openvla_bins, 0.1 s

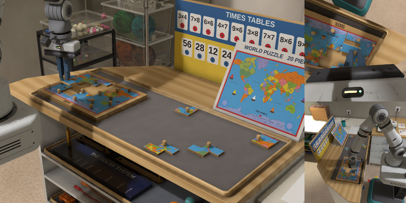R -296 -89 1512, 0 90 44, -95 -13 28, 10. Base. Camera 667, 0 -90 -44

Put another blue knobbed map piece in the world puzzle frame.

128 128 128 128 128 128 15 128 128 128
